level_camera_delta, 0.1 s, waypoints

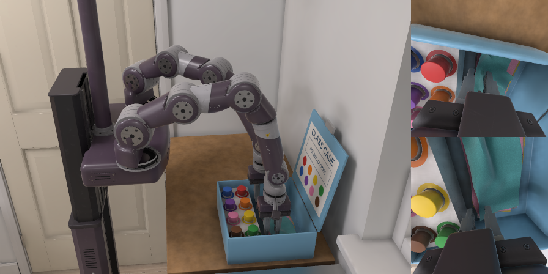R 201 935 1052, 0 100 0, 100 0 9, 22. L 187 933 1221, 1 100 0, 100 -1 9, 22. Base. Camera 1009, 0 49 87, 100 1 0

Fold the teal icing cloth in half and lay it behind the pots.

R500480500500500499508 L500480500500500500508 B500500500
